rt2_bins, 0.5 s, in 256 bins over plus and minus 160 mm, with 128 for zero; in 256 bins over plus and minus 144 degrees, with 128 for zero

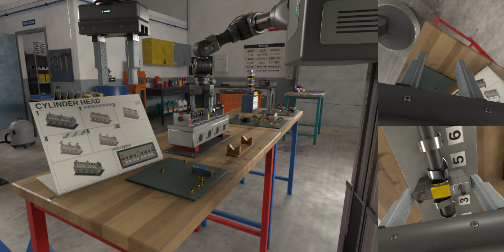R 478 -504 169, 0 0 -100, -97 26 0, 89. L 447 281 335, 0 1 -100, 100 5 0, 48. Base. Camera 196 679 343, 27 -94 -21, -96 -28 0

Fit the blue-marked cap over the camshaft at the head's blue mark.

0 128 129 148 128 128 128 33 128 128 128 128 128 128 145 128 128 128
